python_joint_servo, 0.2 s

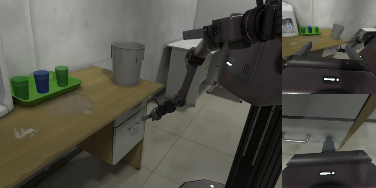R joints 160 121 124 63 40 -15 -80, 248 -599 504, 63 -43 -64, -56 -83 0, 0. L joints 19 64 25 141 -57 34 -74, 345 104 1173, 25 -94 -25, -95 -28 13, 110. Torso joints 631. Camera 651 603 1231, -27 -88 -40, -96 25 8
right.servo_j([2.787, 2.112, 2.163, 1.097, 0.690, -0.261, -1.397])
right.gripper.move(0.000)
left.servo_j([0.334, 1.113, 0.444, 2.467, -1.000, 0.600, -1.296])
left.gripper.move(0.110)
torso.move(0.631)

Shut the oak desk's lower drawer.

right.servo_j([2.813, 2.122, 2.168, 1.063, 0.678, -0.237, -1.395])
left.servo_j([0.339, 1.118, 0.434, 2.466, -0.995, 0.598, -1.294])
